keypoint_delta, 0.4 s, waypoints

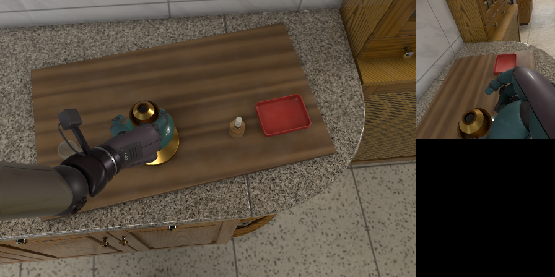R -123 661 323, -10 63 77, 99 0 13, 49, tips 15 2 124, 15 89 126, 6 43 75, -10 40 66, -21 39 60. Camera 893, 2 92 39, 100 -2 0

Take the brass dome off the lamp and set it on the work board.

R497537531518501502482501497t500511500i500492500m500500499r500501500l499500500
